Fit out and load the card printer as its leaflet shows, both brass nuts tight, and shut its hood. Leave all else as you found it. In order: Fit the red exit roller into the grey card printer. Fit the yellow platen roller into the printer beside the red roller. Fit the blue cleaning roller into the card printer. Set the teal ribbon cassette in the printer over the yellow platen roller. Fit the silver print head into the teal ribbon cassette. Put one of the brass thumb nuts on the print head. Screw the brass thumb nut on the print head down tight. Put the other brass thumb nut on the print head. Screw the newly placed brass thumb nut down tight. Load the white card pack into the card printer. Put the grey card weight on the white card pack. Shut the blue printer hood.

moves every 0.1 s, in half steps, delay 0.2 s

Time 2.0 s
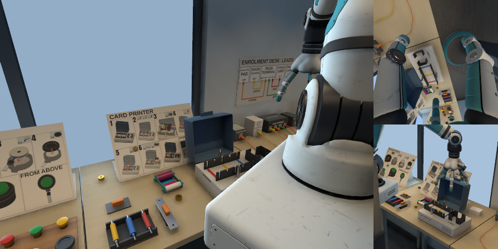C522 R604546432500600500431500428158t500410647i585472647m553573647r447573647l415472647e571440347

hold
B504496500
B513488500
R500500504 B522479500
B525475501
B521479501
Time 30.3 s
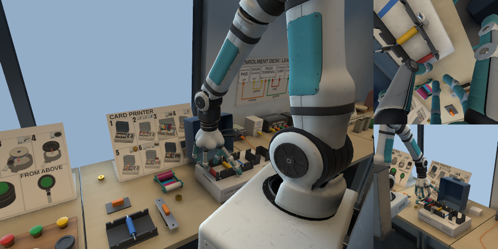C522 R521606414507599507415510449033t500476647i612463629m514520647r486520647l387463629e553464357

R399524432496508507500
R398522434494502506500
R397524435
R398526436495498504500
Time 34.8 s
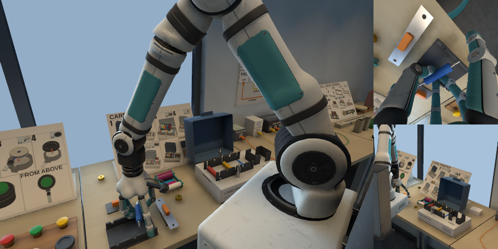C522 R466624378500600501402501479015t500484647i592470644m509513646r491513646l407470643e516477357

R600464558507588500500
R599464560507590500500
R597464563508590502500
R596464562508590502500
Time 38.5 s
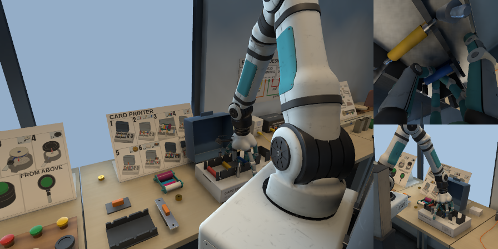C522 R564620443520597512585477547015t500485646i589471645m509513646r491513646l410471645e558472382

R502474501
R501464498500500500500
R502462497
R501476498
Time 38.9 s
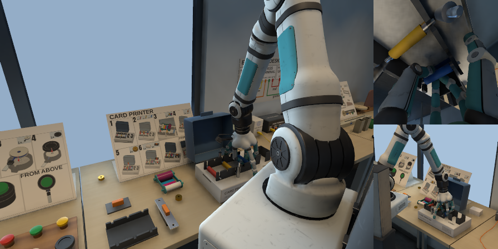C522 R564618443520597512585477547016t500484647i589471645m509513646r490512646l410471645e558471380

hold
R500498500
hold
hold
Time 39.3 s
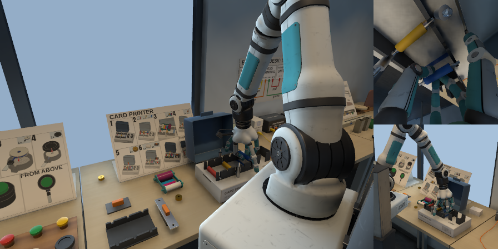C522 R564613443520597511585477547016t500484647i589471645m509513646r491512646l410471645e558469376

Rm500492497
hold
R501500498
hold
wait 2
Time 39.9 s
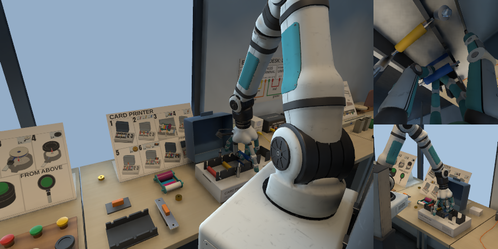C522 R564613443520597511585477547016t500484647i589471645m509513646r491512646l410471645e558469376

R500500500
R500502500499498502500
R501508498
R501514498
R501522498
R500526500
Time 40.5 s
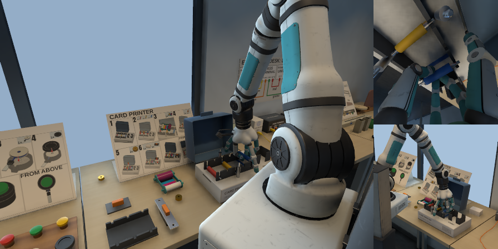C522 R564614443519598511585478548016t500484647i589471645m509513646r491512646l410471645e558470377

R501524498m500491496r501494497
R501518498
R501510498
hold
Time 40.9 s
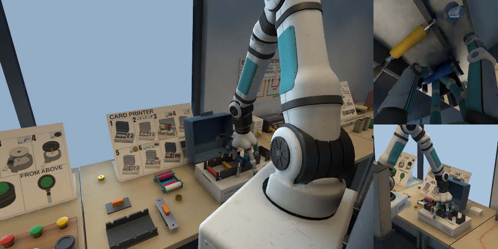C522 R564619443519598511585478548016t500484647i589471645m509513646r491512646l410471645e558472381

R501504498
hold
R501500498
R501488498
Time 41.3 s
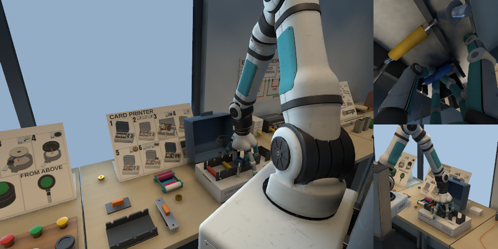C522 R564620443519598511585478548015t500485646i589471645m509513646r491513646l410471645e558472382

R501472498
R500462500
R501462498
R501476498
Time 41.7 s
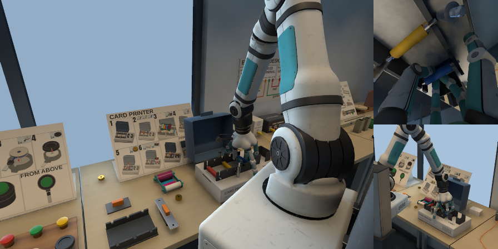C522 R564617443519598511585478548016t500484647i589471645m509513646r491513646l410471645e558471380

hold
hold
R501502503501504498500
R501506503501506498500
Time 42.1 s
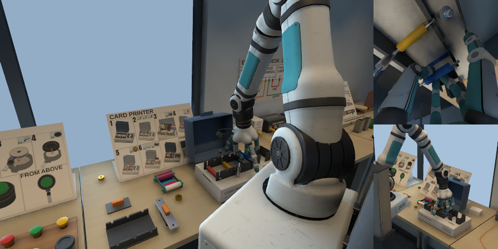C522 R564612443519598511585478548016t500484647i589471645m510512646r491513646l410471645e559469376

R500512500
R501516498
R501520498
R501524498m498492496r500494498
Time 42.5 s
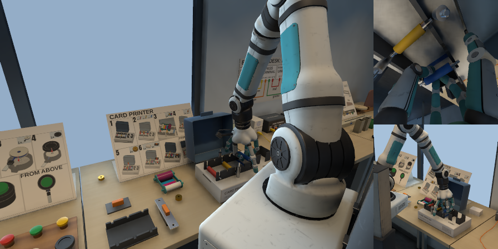C522 R564614443520597511586477546016t500484647i589471645m510512646r491513646l410471645e558470378

R501524498
R501520498
R501512498
hold
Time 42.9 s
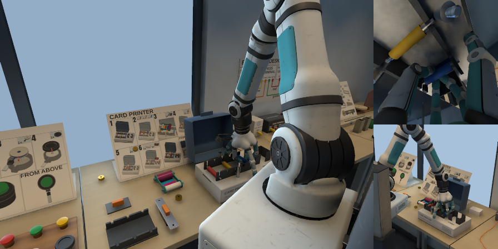C522 R564619443520597511586477546016t500484647i589471645m509512646r491513646l410471645e558472382

hold
Rt500505498m499495498r500496499
Rt500499500m500499500r500499500
Rm501500500r499500500
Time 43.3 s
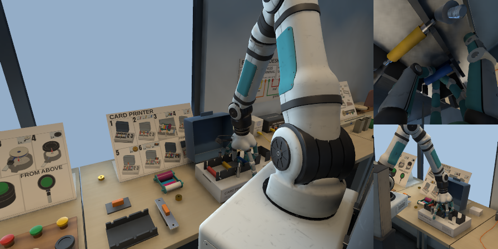C522 R564620443520597511586477546015t500485646i589471645m509513646r491513646l410471645e558473383

Rm501500499r499500499
Rt500498500m501501499r499501499
Rr499501500
Rt500494501i501499499m504504500r496504500l499499499
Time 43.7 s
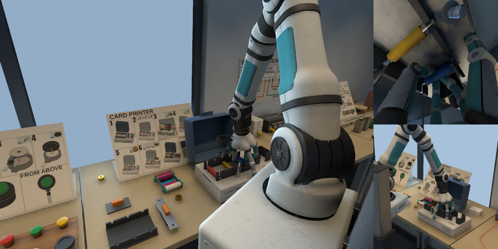C522 R564620443520597511586477546017t500485646i589471645m510514647r491514647l410471645e558473383

Rt500492501i509497495r495504500l494498497
Rt500491502i515495492m505505501r495505501l487495492
Rt500491503i522492485l479493486
Rt500491504i514495490m503505502r498504501l484494489
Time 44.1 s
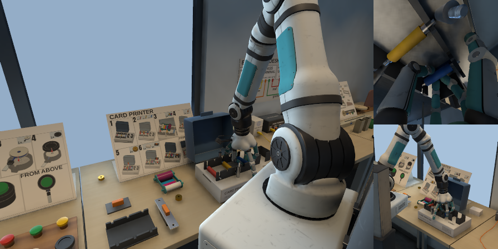C522 R564620443520597511586477546022t500482644i591471644m511515645r488516645l408471644e558473383

Rt500496502i518494486m499502500r501500499l490497492
Rt500501500i513496490m496499499r504496498l501500500
Rt500504499i501500499m495496498r506494497l505502504
Rl506502505
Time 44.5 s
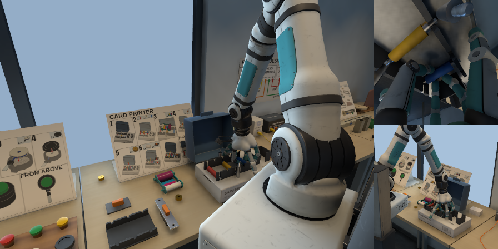C522 R564620442520597511586477546027t500481644i602467638m514516646r485519646l389464631e558473383

R498486499t500501500i496502503m498499499r502498499l503501503
R490458494499498502500t500494502i503499498m503504501r497504501l498499499
R470432484499488506500t500487502i507498495m507510502r493510502l494498495
R443418470497476512500t500486502i508497493m508511502r492511502l494498495
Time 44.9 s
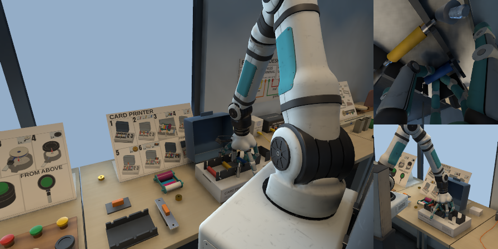C522 R564619443520597511586477546020t500483644i604466636m511514645r489514644l394466635e558472382

R420424459495462516500
R404446449494446517500t500496501
R394476448492442514500i504499496
R387506451492446509500i504499496m501501500
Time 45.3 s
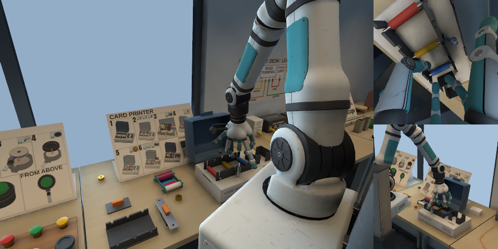C522 R552604438511599512578484560045t500469646i610464632m518524646r482525646l388464630e558465365

R382524459492458505500
R378528473493474503500
R374532487493476503500
R375536502495464501500
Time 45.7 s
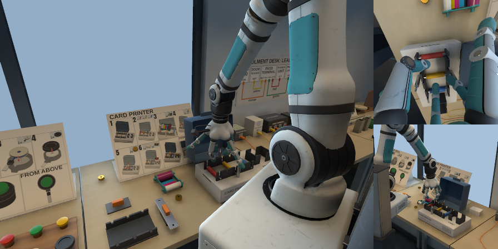C522 R528603427501600509551491585049t500468647i610464632m519526647r481526646l388464630e554465360

R381542515496446500500
R387546528494426499500
R395548539494412499500
R402548546494408499500
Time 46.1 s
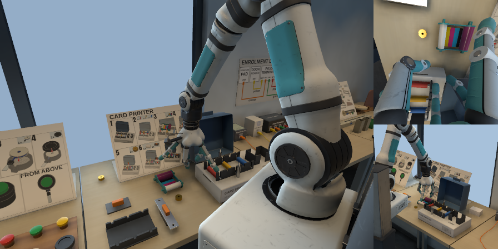C522 R502611427500600506527495596049t500468647i609464632m519526647r481526646l388464630e541470371

R420548543496418500500
R443548536497436501500
R466538522500460500500
R488518509500484500500
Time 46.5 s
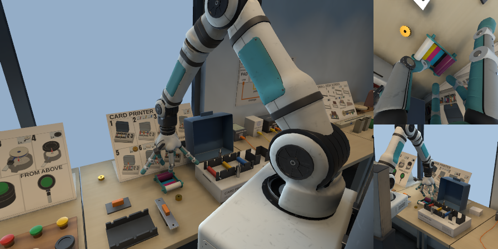C522 R481621436500600501464500593049t500468647i609464632m519526647r481526646l388464630e526482384

R499502502
hold
hold
hold
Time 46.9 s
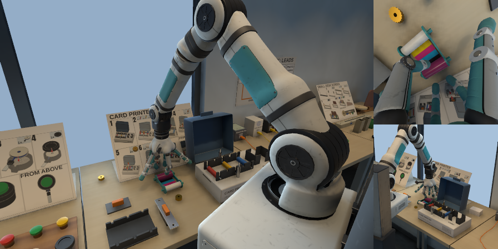C522 R477626439501600500448501586049t500468647i609464632m519526647r481526646l388464630e521488388

R501514503
R501528503501500503500
R501534503
R502530501
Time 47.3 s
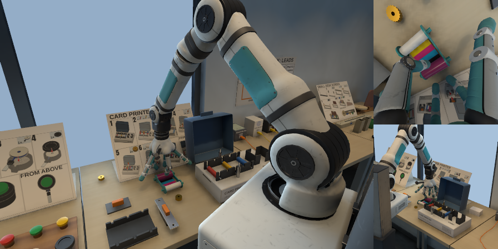C522 R476628439500600500448500586049t500468647i609464632m519526647r481526646l388464630e521488389

R503526499
R503520499t500502500m499499500r501499500
Rt500506500m497496500r503496500
R503502499
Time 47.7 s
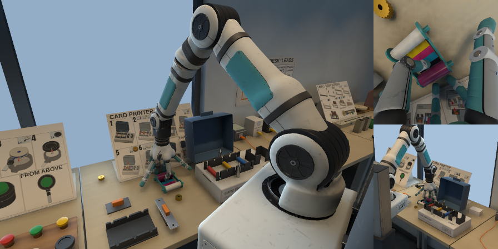C522 R476635440499600500448500586049t500468647i609464632m519526647r481526646l388464630e519492391

Rt500505500m497496500r503496500
Rt500505500m497496500r503496500
Rt500505500m497496500r503496500
Rt500503500m497496500r503496500
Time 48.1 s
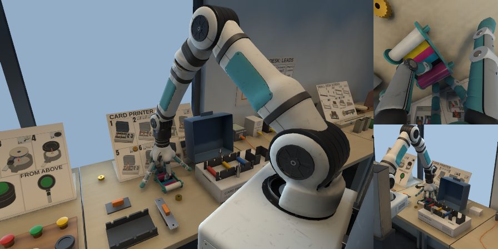C522 R476636440499600500448500586038t500474647i609464632m516522647r484522647l388464630e518493392

Rt500504498i503499497m498497498r502497498
Rt500510495i501500499m495493496r505493496l501500501
Rt500515492i498501502m493490494r507490494l505501504
Rt500515492i495502504m493489494r507489494l507502506
Rt500515492i495502504l506502505
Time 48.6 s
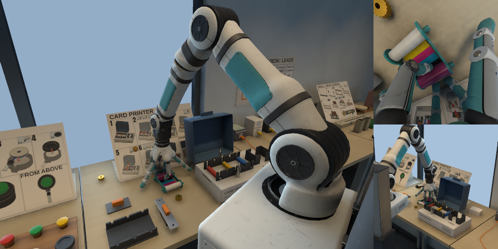C522 R476636440500600500448500586032t500477647i608465633m514520646r486520646l389464631e518493392

Ri495502504m493489494l506502505
Ri494502504r506489494l506502505
Rm494488494
R501494498500502500500
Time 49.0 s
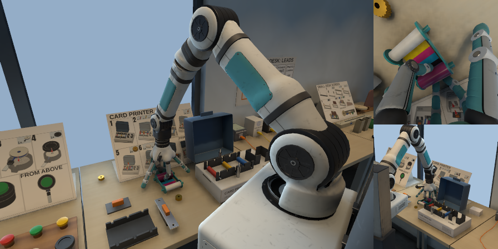C522 R476636440499600500448500586031t500477646i603467638m513520646r487520646l396466637e518493392

R498472492500512500500i496501502
R497452482499526502500i496501502
R492458463498552503500i495501502
R493476446498576503500i495501502
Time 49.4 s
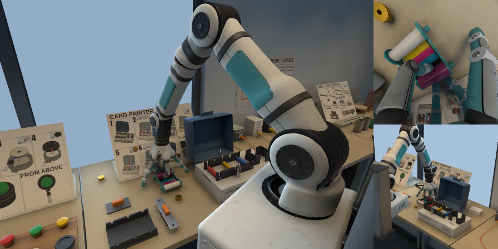C522 R476632439499600500454500589031t500477646i597469642m513519646r487520646l400467640e519492391

R508478440496584502500i495501502r505488494
R533466445496576502500
R567448470497542501500
R594434496498506499500
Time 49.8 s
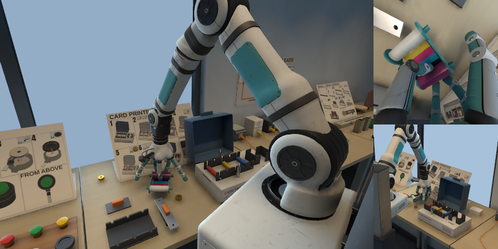C522 R476626428497600500505501600031t500477646i591470644m513519646r487519646l400467640e521485384

R608430511499488497500
R614434513500486496500
R618442510500500496500i499501501m496488494
R621450505499518497500
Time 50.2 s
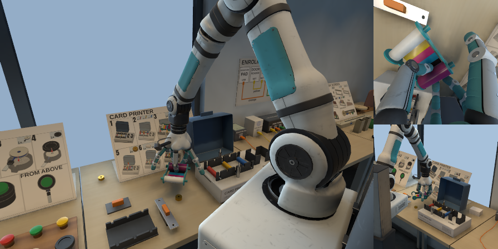C522 R495613426497600500512501599031t500477646i590470644m513519646r486519646l400467640e535474375

R623460504499536497500
R625466510498548499500
R627474523498558499500
R625484533499566497500
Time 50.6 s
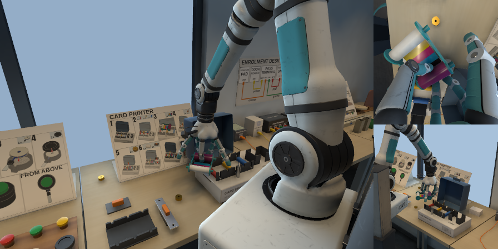C522 R521603427498600500529501596031t500477646i589471645m514519646r486519646l400467640e550467366

R616500544499576497500
R601516549499580497500
R574528540500564496500r504488494
R545534527500542496500
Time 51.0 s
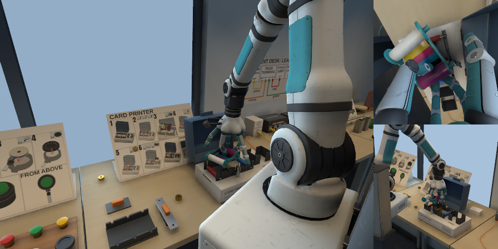C522 R546602435498600500572502569031t500477646i589471645m514519646r487519646l400467640e558465364

R520522514499520497500
R509508505
hold
R501498498
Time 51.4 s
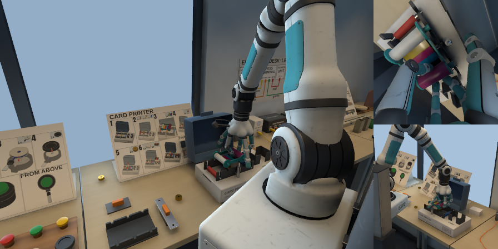C522 R554607440500600499588501547031t500477646i589471645m513519646r486519646l400467640e560468373

hold
R499500502502500501500
R500504504501500503500
R501510503m497488495r503488495
R500514500
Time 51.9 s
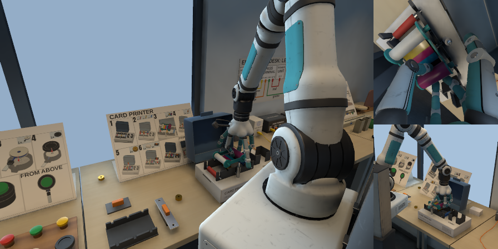C522 R554607440500600500588500547031t500477646i589471645m513519646r486519646l400467640e560468373

R501520498
R501522498
R501522498
R501518498
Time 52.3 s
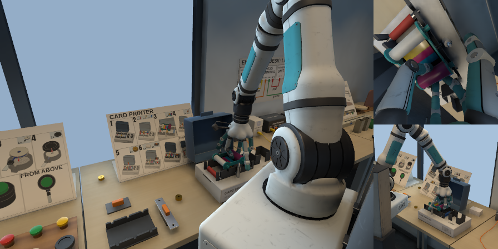C522 R554611440499600500588501547031t500477646i589471645m514519646r486519646l400467640e560469376

R501510498
hold
hold
hold
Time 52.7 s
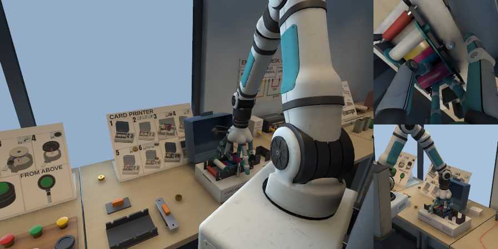C522 R554615440499600500588501547031t500477646i589471645m514519646r486519646l400467640e559471379

Rt500508497m499494498r502494498
Rt500501500m500499500r500499500
Rt500499500m500501500r499500500
Rr499500499
Rt500500499m501500499r499501499
